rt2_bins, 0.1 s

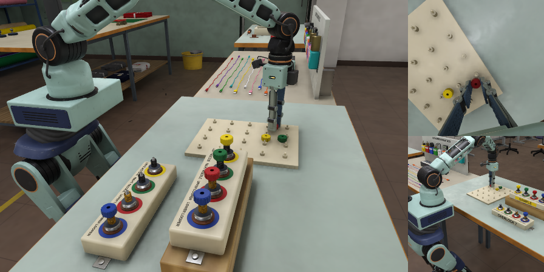R 637 123 898, 0 0 -100, 32 95 0, 25. Base. Camera 661 -720 1277, -26 85 -46, 96 27 -3

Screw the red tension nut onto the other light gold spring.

0 127 126 139 128 128 129 255 128 128 128
